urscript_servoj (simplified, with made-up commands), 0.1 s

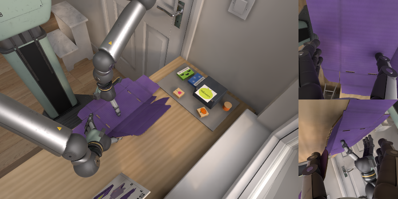R joints 81 2 -129 40 -37 75 -47, 546 29 864, -54 60 -60, -84 -47 29, 126, tips 0 -76 145, 23 74 147, 0 74 147, -23 74 147. L joints 84 29 -114 106 -66 -9 -11, 420 127 802, -7 0 -100, 100 5 -7, 126, tips 0 74 144, 23 -70 146, 0 -71 147, -23 -70 147. Torso joints 764. Base. Camera 904 -110 1608, -38 41 -83, 69 72 5
right: servoj([1.4147, 0.0305, -2.2567, 0.6904, -0.6380, 1.3128, -0.8196])
right: rq_move(0)
right: set_thumb([0.000, -0.076, 0.145])
right: set_index([0.023, 0.074, 0.147])
right: set_middle([0.000, 0.074, 0.147])
right: set_ring([-0.023, 0.074, 0.147])
left: servoj([1.4613, 0.4992, -1.9862, 1.8547, -1.1599, -0.1547, -0.1924])
left: rq_move(0)
left: set_thumb([0.000, 0.074, 0.144])
left: set_index([0.023, -0.070, 0.146])
left: set_middle([0.000, -0.071, 0.147])
left: set_ring([-0.023, -0.070, 0.147])
set_torso([0.764])
set_base([0.000, 0.000, 0.0000])

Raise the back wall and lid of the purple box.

right: servoj([1.4154, 0.0289, -2.2576, 0.6883, -0.6376, 1.3147, -0.8185])
right: set_thumb([0.000, -0.074, 0.146])
right: set_index([0.023, 0.073, 0.147])
left: servoj([1.4628, 0.5004, -1.9859, 1.8564, -1.1604, -0.1540, -0.1919])
left: rq_move(6)
left: set_thumb([0.000, 0.070, 0.146])
left: set_middle([0.000, -0.070, 0.147])
set_torso([0.763])
set_base([0.000, 0.000, -0.0003])
